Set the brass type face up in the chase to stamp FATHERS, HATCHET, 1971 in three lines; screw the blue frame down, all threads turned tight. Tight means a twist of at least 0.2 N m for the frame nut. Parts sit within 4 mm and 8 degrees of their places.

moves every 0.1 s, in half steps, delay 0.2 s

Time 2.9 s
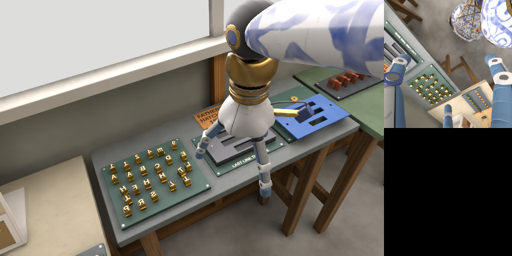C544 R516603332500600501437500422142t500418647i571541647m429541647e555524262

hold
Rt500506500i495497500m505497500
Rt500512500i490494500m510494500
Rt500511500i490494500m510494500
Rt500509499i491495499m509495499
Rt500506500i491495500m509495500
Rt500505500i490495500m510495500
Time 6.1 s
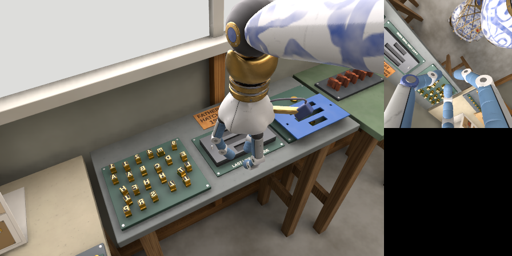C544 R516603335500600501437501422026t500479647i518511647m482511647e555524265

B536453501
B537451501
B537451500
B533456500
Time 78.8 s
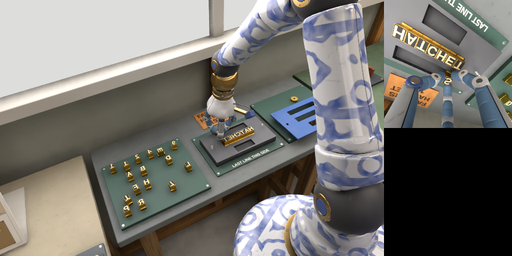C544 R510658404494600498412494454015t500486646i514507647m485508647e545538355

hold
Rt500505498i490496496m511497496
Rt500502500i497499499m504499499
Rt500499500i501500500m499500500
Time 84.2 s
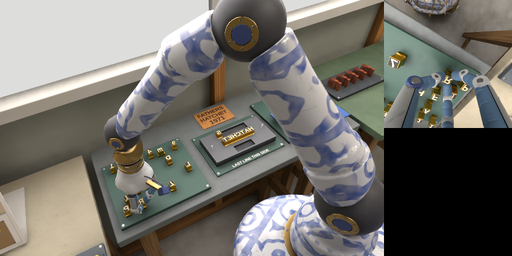C544 R454659344495600498411495455015t500486646i514507647m485507647e515540335

R547474549
R563482560504502501500
R570490568506502501500
R571496570506500501500
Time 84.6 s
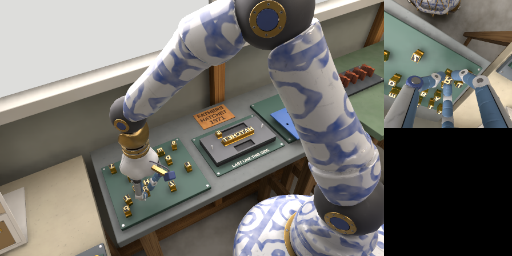C544 R459651350494600498411494455015t500486646i514507647m485508647e523535334

R569500570504500501500
R571500572504500501500
R571500570506500501500
R570498568506500501500
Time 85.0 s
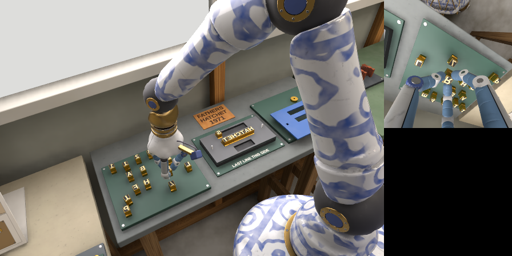C544 R472649363493600502411494455015t500486646i514507647m485508647e532532336

R569498570506500501500i487496494m513495494
R569500570506500501500
R571500570506500501500
R569500570506500501500
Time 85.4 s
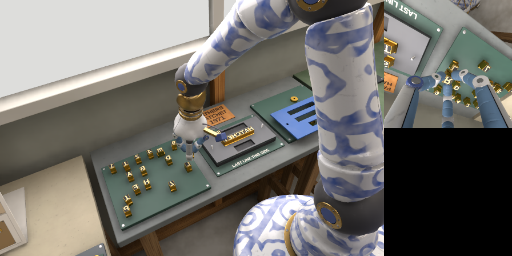C544 R489649380491599506411494455015t500486646i514508647m485508647e539531338

R571500570506500501500
R569502570506500501500
R561504560
R547506547504502501500
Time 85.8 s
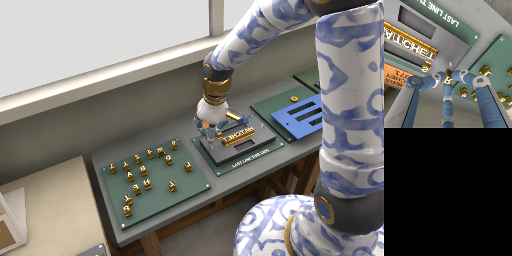C544 R504650395490599509411495454015t500487646i514508647m485508647e545531342

R529504528
hold
R502498502500500500500m514496494
hold
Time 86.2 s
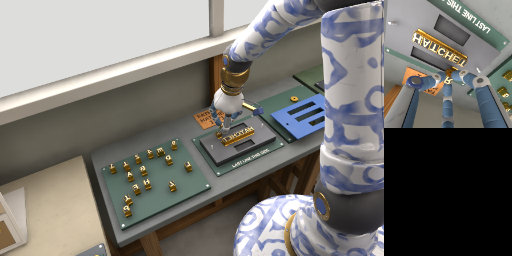C544 R514651405489599512411495455015t500487646i514508647m485508647e549532346

hold
R498512500498496500500
R498524502496494499500
R498524502
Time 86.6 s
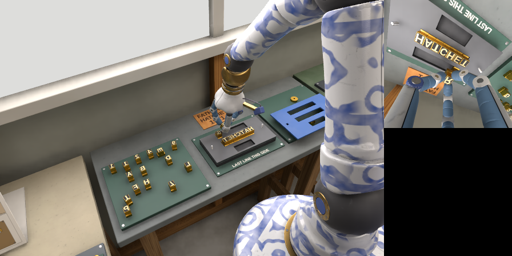C544 R514650405489599511411495455015t500487646i514508647m485509647e549533346

R498518500
R499510496
R501506496500500498500
R500506500493498496500
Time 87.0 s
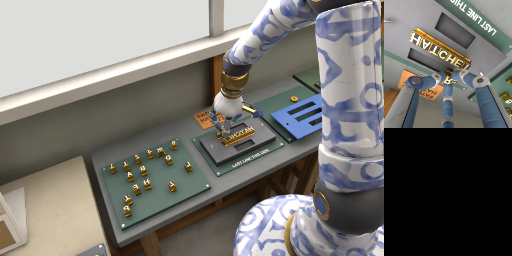C544 R514655405489599509412495452015t500487646i514508647m485509647e549535350

R497508504487498493500
R497510505483500492500
R495512505484500490500
R498510502489500494500
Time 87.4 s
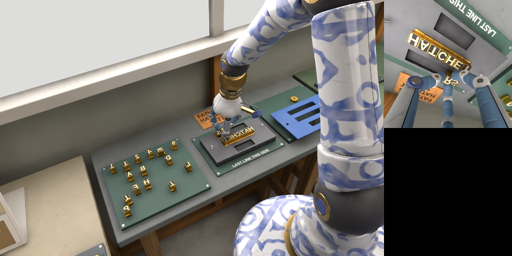C544 R514656405491599506412495452015t500487646i514508647m485509647e548536353

hold
hold
Rt500506497i486496493
Rt500504498i489497495m511497495
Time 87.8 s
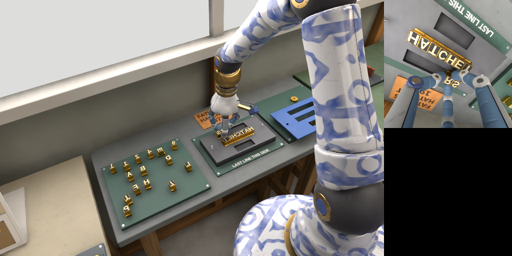C544 R513658406496600497412495453015t500487646i514508647m485508647e546539357

Rt500501500i496499499m504499499
Rt500499500i501500500m499500500
Rt500499500i501501500m499501500
Rt500498500i501501500m499501500
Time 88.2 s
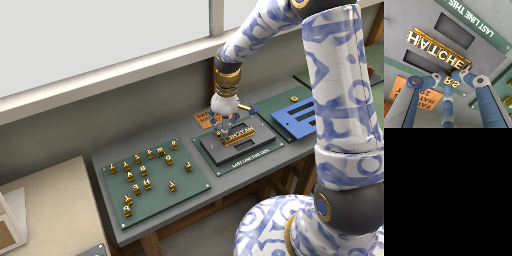C544 R513658406496600497412495453017t500486647i515508647m484508647e546539357

Rt500498500i502502500m498502500
Rt500495500i504503500m497503500
Rt500495500i505504500m497502499
Ri505504501m499501499
Ri506504501
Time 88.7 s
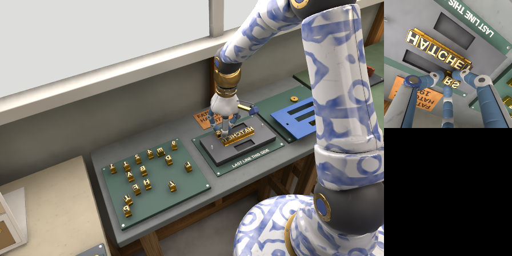C544 R513658406496600497412495453023t500482647i516509646m482511647e546539357

R500498500t500499500m501500500
R500484500i506503502
R494470499500496500500
R473472492500478500500i501500501
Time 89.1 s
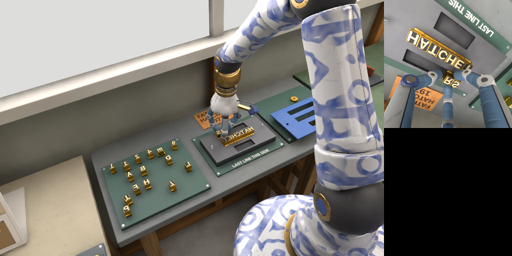C544 R513658406496600497412495453027t500479647i518511646m481511646e546539357

R450484485500456500500i497498500
R427494479500438500500
R410496473500424502500
R404496470500418502500
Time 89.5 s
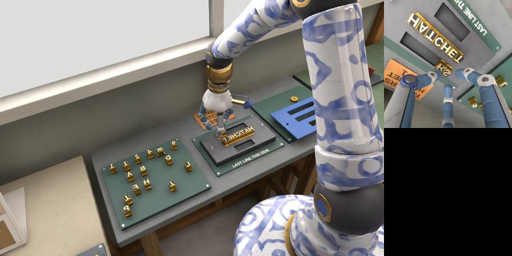C544 R506653404497600496424495435028t500479647i520512647m482511647e545538355

R404498470500418502500
R404500470500418502500
R404500470502420502500
R404500470502418502500
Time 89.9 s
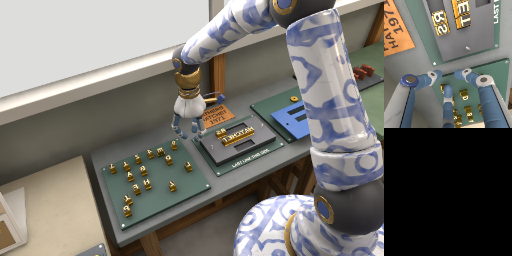C544 R486653397499600494474494404027t500479647i519511647m482511647e538542358

R410500471500422502500
R427500477500438502500
R448500483502458502500
R473500490502478500500
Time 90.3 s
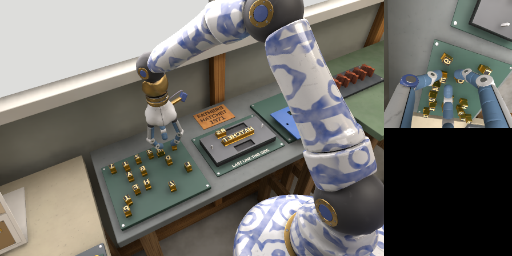C544 R466653391502600494531494405027t500479647i519511647m482511647e529549362

R492500498500492500500
R500500502
hold
R500496500
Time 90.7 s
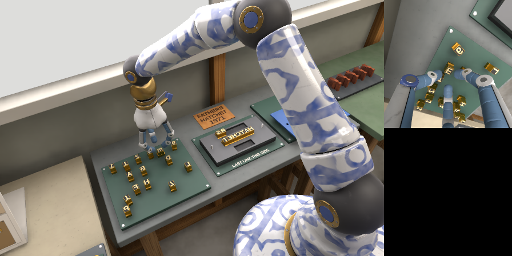C544 R461653389502600495545495411027t500479647i519511647m482511647e525552363

R500476500
R502452500
R502442500
R500444500
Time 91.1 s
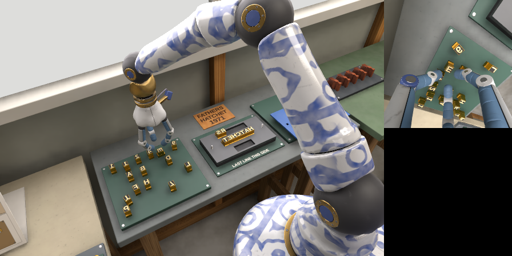C544 R461650389502600495545495411027t500479647i519511647m482511647e526551362

R500466500
R500486500
hold
hold
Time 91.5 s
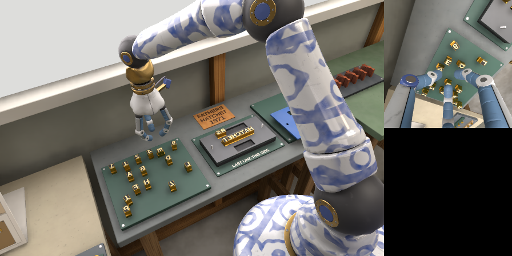C544 R461640389502600496545495411027t500479647i519511647m482511647e528547359

R506558501
R510604502500502500500
R506582501
R502528500
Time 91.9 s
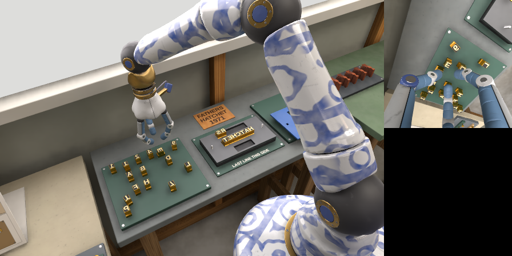C544 R462648390502600495545495411027t500479647i519511647m482511647e527549361

hold
hold
R500510500
R502518500
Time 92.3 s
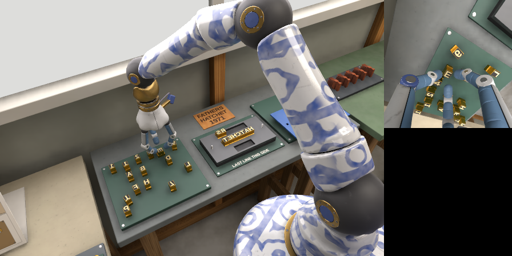C544 R463655390502600495544495410027t500479647i519511647m482511647e526552363

R500522500
R500522500
R500516500
hold
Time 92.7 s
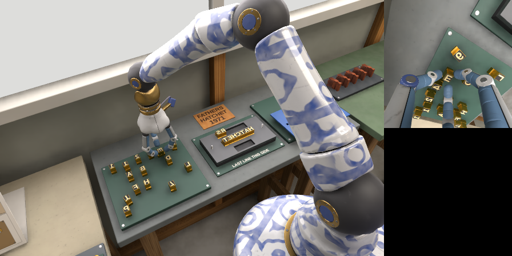C544 R463659390502600495544495410027t500479647i519511647m482511647e525553364

hold
hold
Rt500505500i495497500m504497500
hold
Rt500505500i495497500m504497500
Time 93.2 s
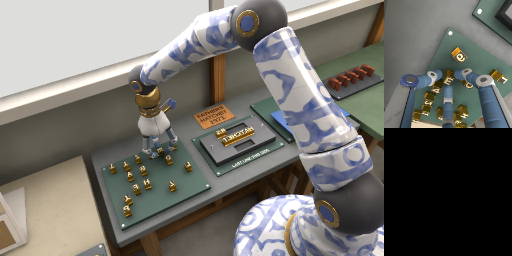C544 R463660390502600495544495410027t500479647i518511647m482511647e524554365

Rt500505500i499499499m501500500
Rt500505500
Rt500501499i496498498m503499498
Rt500503498i491495496m508495496
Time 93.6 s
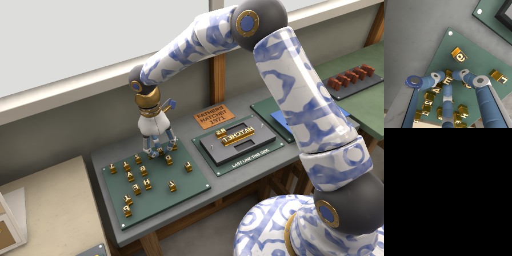C544 R463660390502600495544495410018t500485647i516509647m484509647e524554365

Rt500505496i487493494m512493494
R500484500t500507496i487494494m513493494
R500460500
R515450505502512500500m513495494
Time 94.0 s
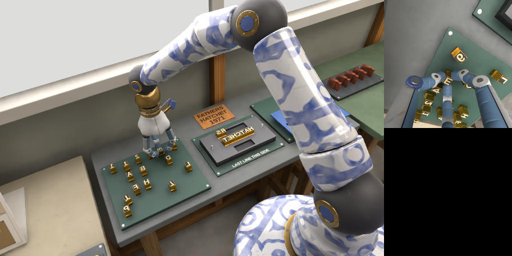C544 R463660390502600495544495410015t500486646i514507646m485507646e524554365

R542460513502532502500i487496494
R569474521504554503500
R589484525505572503500
R598492529505582505500
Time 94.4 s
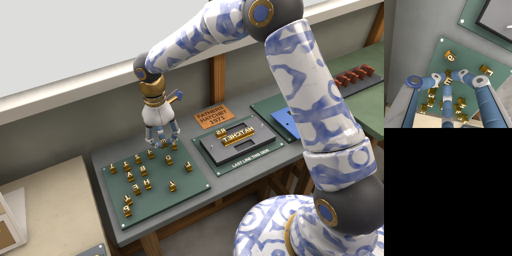C544 R468651392500600496530497405015t500487645i514507646m485507646e529549362

R604496530505584507500
R604500530505584507500
R602500529504582509500
R602500529502582509500
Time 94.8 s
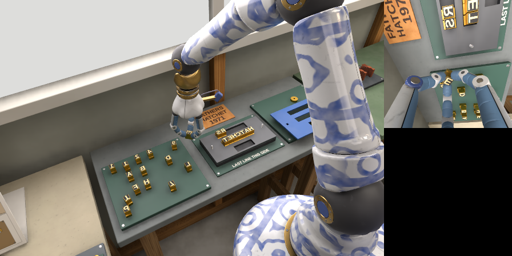C544 R486650397495600501478500402015t500487645i514507646m485507646e540539355

R602502529502582511500
R590504527502572511500
R569504521502556509500
R540502512501534504500
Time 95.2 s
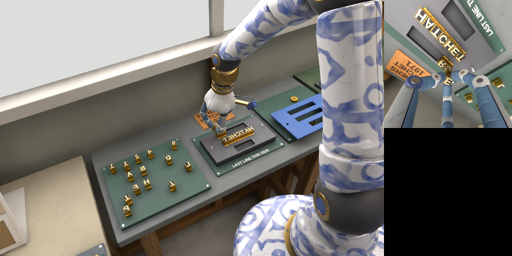C544 R510650405489599509422497438015t500487645i514507646m485507646e548534349

R515500505
R504500501
hold
R500500500500500498500
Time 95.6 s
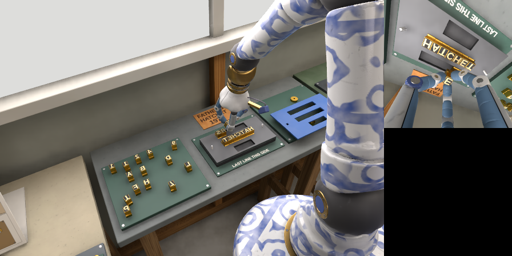C544 R518651407488599512411495455015t500487645i514507646m485507646e552533347

hold
hold
hold
R498510502496496501500i487497495m514496494
R496522501491494504500
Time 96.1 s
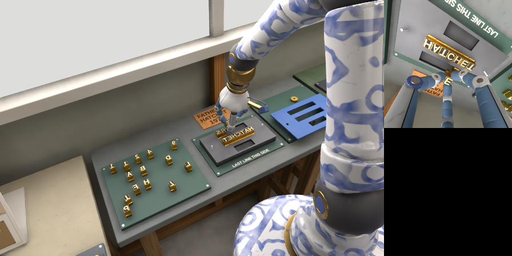C544 R518651407489599512411496455015t500487645i514507646m485507646e551533347

R498524502
R500518500
R499512496
R501506496
